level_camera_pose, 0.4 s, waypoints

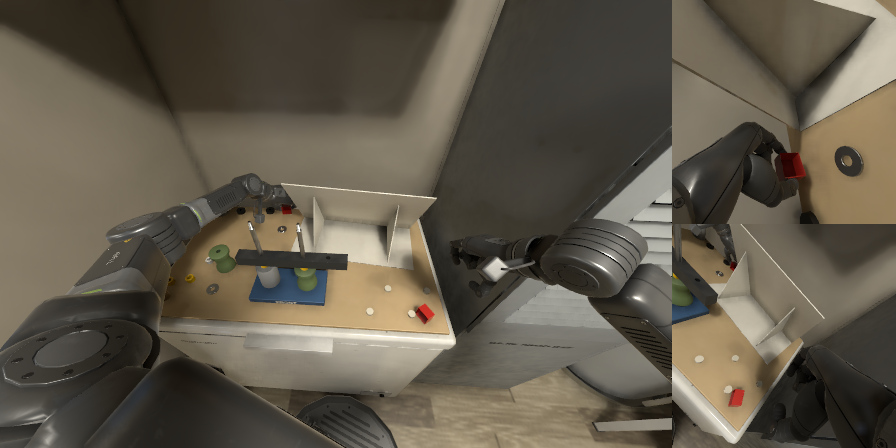R 269 409 264, 0 100 0, -17 0 99, 26, tips 16 18 107, 17 75 108, 6 43 74, -10 40 66, -21 39 60. L -194 569 677, -14 87 48, -96 0 -27, 19, tips 15 -23 124, 16 -70 126, 6 -44 63, -10 -42 57, -22 -41 51. Base. Head 23 44. Camera 1483, 0 70 72, 100 0 0
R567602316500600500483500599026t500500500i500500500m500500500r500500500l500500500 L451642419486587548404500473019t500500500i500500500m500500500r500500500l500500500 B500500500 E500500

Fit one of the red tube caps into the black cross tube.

L442642415473587542416500445004t501486497i502514497r499499499l500499499
